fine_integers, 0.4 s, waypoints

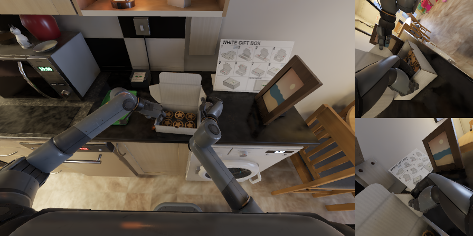R 570 -124 159, 88 37 -29, 39 -92 1, 0, tips 17 38 123, 24 53 123, 6 53 125, -14 43 57. L 532 109 51, 31 -7 -95, 7 100 -6, 3, tips 15 -36 123, 24 -55 125, 6 -56 124, -14 -42 56. Base. Head 1 52. Camera 121 0 590, 61 1 -79, 1 -100 0
56984,-12366,15886,-23025,-4683,-17176,0,1689,3788,12328,2409,5343,12350,560,5305,12485,-1352,4254,5695,53246,10886,5067,876,28184,-940,317,1548,-3588,12302,2418,-5500,12520,560,-5612,12352,-1352,-4238,5617,0,0,0,141,9139

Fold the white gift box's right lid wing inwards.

57278,-12043,15588,-23201,-4480,-17147,394,1689,3588,12328,2417,5540,12373,560,5633,12540,-1335,4216,5716,53247,10989,3676,911,28347,-895,0,2069,-6659,10833,2225,-3672,11714,560,-4288,11645,-1339,-4242,5608,0,0,2,144,9135
